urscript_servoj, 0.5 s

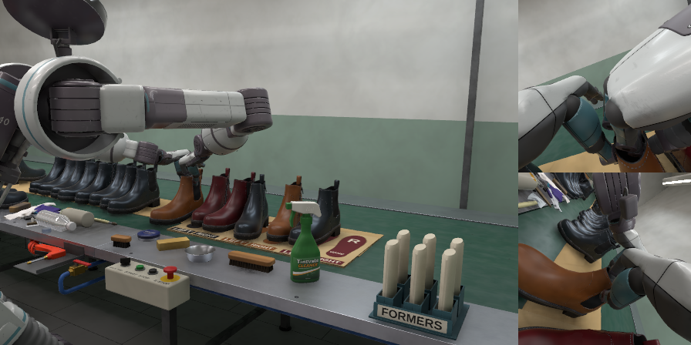R joints 119 13 -108 86 84 -17 -19, 771 270 900, 39 24 -89, -4 97 24, 1, tips 19 52 152, 26 70 154, 5 75 153. L joints 94 67 -85 109 -2 -47 105, 835 351 915, 58 -10 -81, -80 -26 -54, 119, tips 22 11 151, 30 -128 154, 6 -131 154. Torso joints 422. Base. Camera -403 -1236 1253, 71 68 -16, 69 -72 1
servoj([2.0709, 0.2275, -1.8875, 1.4971, 1.4659, -0.2893, -0.3336]) # right
rq_move(254) # right
set_thumb([0.019, 0.052, 0.152]) # right
set_index([0.026, 0.070, 0.154]) # right
set_middle([0.005, 0.075, 0.153]) # right
servoj([1.6390, 1.1636, -1.4767, 1.9090, -0.0266, -0.8175, 1.8271]) # left
rq_move(0) # left
set_thumb([0.022, 0.011, 0.151]) # left
set_index([0.030, -0.128, 0.154]) # left
set_middle([0.006, -0.131, 0.154]) # left
set_torso([0.422])
set_base([0.000, 0.000, 0.0000])

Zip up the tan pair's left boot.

servoj([2.0687, 0.2266, -1.8868, 1.4983, 1.4613, -0.2883, -0.3301]) # right
rq_move(255) # right
set_thumb([0.020, 0.054, 0.151]) # right
set_index([0.026, 0.067, 0.153]) # right
set_middle([0.005, 0.074, 0.153]) # right
servoj([1.6255, 1.2104, -1.4666, 1.9532, -0.0264, -0.8184, 1.8347]) # left
rq_move(29) # left
set_thumb([0.022, 0.003, 0.153]) # left
set_index([0.030, -0.121, 0.154]) # left
set_middle([0.006, -0.123, 0.154]) # left
set_base([0.000, 0.000, -0.0002])
